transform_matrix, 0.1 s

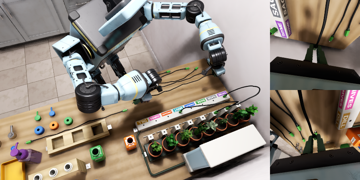R 424 -157 952, -17 -34 -93, 90 -44 0, 13. L 653 316 953, 18 34 -92, -88 47 0, 13. Base. Camera 684 -471 1833, -31 36 -88, 73 68 2
right matrix: 0.403 0.900 -0.167 0.424 0.834 -0.436 -0.339 -0.157 -0.378 -0.003 -0.926 0.952; gripper: 0.013
left matrix: -0.431 -0.885 0.176 0.653 -0.818 0.466 0.337 0.316 -0.380 0.001 -0.925 0.953; gripper: 0.013
base: 0.000 0.000 0.000

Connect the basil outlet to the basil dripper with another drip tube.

right matrix: 0.433 0.895 -0.112 0.422 0.867 -0.447 -0.220 -0.168 -0.247 -0.002 -0.969 0.978; gripper: 0.000
left matrix: -0.428 -0.896 0.120 0.650 -0.869 0.445 0.216 0.301 -0.247 -0.012 -0.969 0.979; gripper: 0.000
